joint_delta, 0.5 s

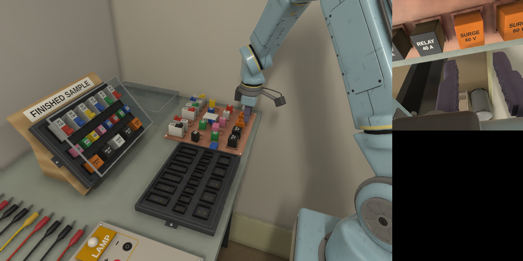R joints 46 34 -5 111 -6 40 -65, 372 -360 920, 0 0 -100, 3 -100 0, 36. Torso joints 532. Base. Camera 265 350 1351, 30 -77 -57, -93 -37 1

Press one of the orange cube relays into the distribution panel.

R494552508473514473515497
